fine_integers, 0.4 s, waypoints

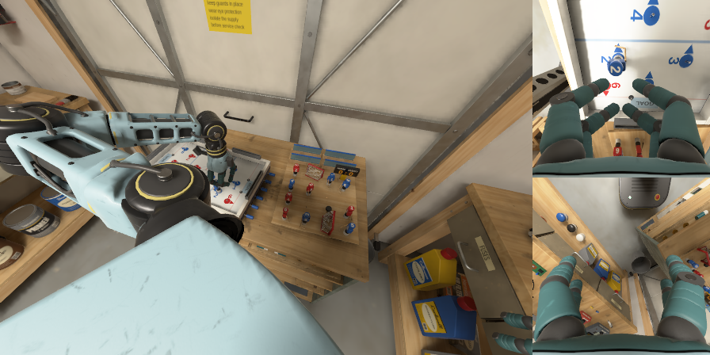R 357 -201 290, 0 0 -100, 0 100 0, 112, tips 19 -66 131, 19 66 131, -19 66 131, -19 -66 131. L 216 476 104, -3 -1 -100, 86 52 -3, 28, tips 19 21 129, 19 -23 130, -19 -10 127, -19 9 126. Base. Head 53 50. Camera 96 63 601, 38 52 -77, 80 -60 0
35683,-20140,29004,-8,31415,11,11170,1857,-6584,13116,1857,6568,13122,-1857,6568,13122,-1857,-6568,13122,21577,47635,10404,-15361,-27215,350,2830,1877,2149,12886,1857,-2301,12995,-1857,-972,12655,-1857,938,12632,0,0,0,9323,8717

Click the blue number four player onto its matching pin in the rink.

35838,-20123,28928,-8,31416,26,11170,1857,-6583,13116,1857,6567,13122,-1857,6567,13122,-1857,-6567,13122,34241,39240,11570,-17149,-26282,132,3167,1877,2358,13093,1857,-2349,13095,-1857,-2267,13099,-1857,2346,13083,9,-5,-5,9294,8724
